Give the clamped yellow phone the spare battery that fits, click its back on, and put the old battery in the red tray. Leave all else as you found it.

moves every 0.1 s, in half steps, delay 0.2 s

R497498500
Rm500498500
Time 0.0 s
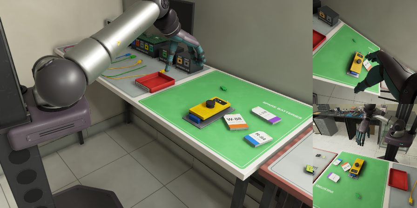C531 R519583461500600500585500553096t515488623i521606624m504606625r487607622l472604602e449558374

Ri498500500m500481499r500489501l500498501
R499500502i496500500m500456485r500458494l502476507
Ri495500500m502444462r502436467l506446496
Rm502458456r503448447l507439468
Ri498500500m502482468r502476456l504462454
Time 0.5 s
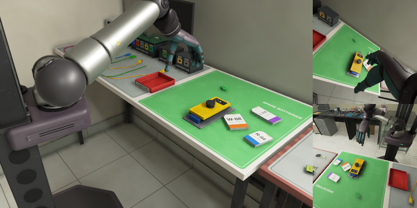C531 R519583461500600500585500553086t515488623i518605624m504573618r487578620l473590608e449558374

Rl502488463
Rm500499494l500500483
Rt500501500i500499500m500500496r500501495l501500494
R502504501500506500500t500511501i500489501
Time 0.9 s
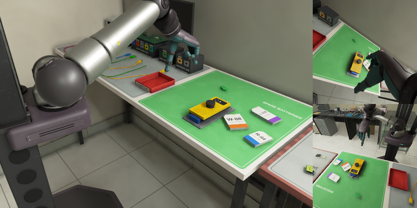C531 R519583461500600500585500553072t515488623i516605624m506544578r490540571l478539563e449558374

R508510503500514500500t500514501i500488501m500500498
R517518508500524500500t500514499i499485495
R524526511500534500500t500511493i500486488
R529532511500540500500t500513485i500486483e515464524
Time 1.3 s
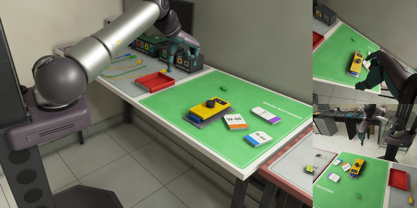C531 R520585461500600500588500548054t515499624i516594625m506544575r490540566l479539560e449557375

R529536511500544500500t501511484i501493489e519462529
R530536513498544499500t500504491i500497494e525462533
R530536513498544499500t500501498i500501500e527462537
R530534513498544499500t500506500i501495499m500500498r500500498l500500499e532464541
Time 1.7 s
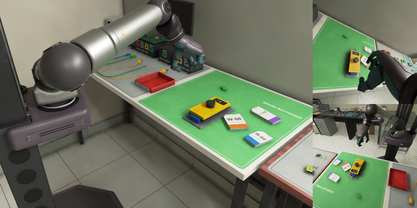C531 R525591463499600500597501526031t516515609i516578609m506544574r490540566l479539559e451551378

R530534513501544498500t500501500i500499500m501500500r500500499l500501500e535470543
R530534513501544498500t500507498i501494498m500500499r500500498l500500499e540472547
R530536510498544499500t500499498i500502499m500500501r500500501l500500501e543478549
R530534510498544499500e546482552
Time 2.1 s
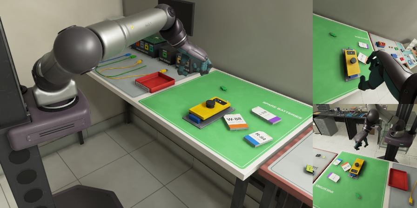C531 R531597465500600500600500499027t516517609i516575608m506544573r490540565l479539559e457545386

R530534513498546499500e550488554
R530534513500546500500e551494555
R530536513500544500500e550500557
R529536511500544500500e550506557
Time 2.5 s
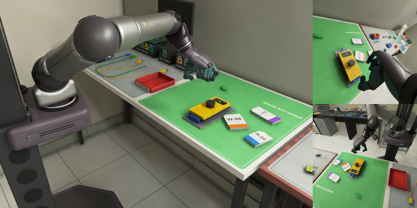C531 R537604467500600500596500472028t516517607i516577607m506544574r490540566l478539560e465541394

R529534511498544499500e550510557
R529534511498544499500e550514557
R530534513498544499500e550520557
R529540511500542500500
